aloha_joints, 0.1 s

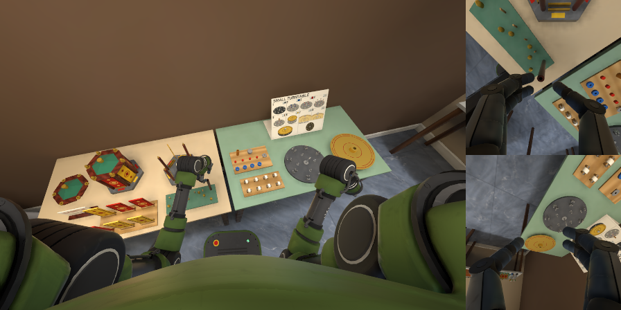R joints 28 -15 139 -47 -106 -85, 313 -453 1160, 30 -30 -91, 70 71 0, 61, tips 0 -40 145, 12 38 147, -12 38 147. L joints -12 -9 112 13 -68 158, 444 119 1015, -4 3 -100, 84 -55 -5, 29, tips 0 24 146, 12 -22 146, -12 -22 146. Torso joints 834. Base. Head -3 60. Camera 97 -4 1823, 50 -3 -87, -5 -100 0
[-0.218, -0.156, 1.959, 0.227, -1.193, 2.763, 0.23, 0.000, 0.024, 0.146, 0.012, -0.022, 0.146, -0.012, -0.022, 0.146, 0.492, -0.266, 2.424, -0.828, -1.850, -1.491, 0.48, 0.000, -0.040, 0.145, 0.012, 0.038, 0.147, -0.012, 0.038, 0.147, 0.834, 0.000, 0.000, 0.000, -0.054, 1.049]

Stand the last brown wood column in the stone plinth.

[-0.232, -0.176, 1.934, 0.228, -1.145, 2.766, 0.23, 0.000, 0.023, 0.145, 0.012, -0.022, 0.146, -0.012, -0.022, 0.146, 0.492, -0.266, 2.424, -0.828, -1.850, -1.491, 0.49, 0.000, -0.040, 0.145, 0.012, 0.039, 0.147, -0.012, 0.039, 0.147, 0.834, 0.000, 0.000, 0.000, -0.054, 1.049]
